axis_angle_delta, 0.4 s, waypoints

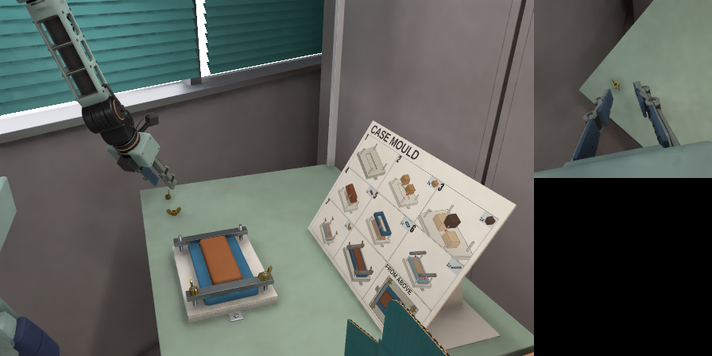R 394 357 83, 38 46 -80, 77 -63 0, 44. Base. Camera 341 -709 568, 28 86 -42, 95 -31 -1

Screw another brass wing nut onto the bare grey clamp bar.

position: 0.2 3.6 -1.9; rotation: 0.78 -0.61 -0.13 2.7
base: 0.0 0.0 0.0
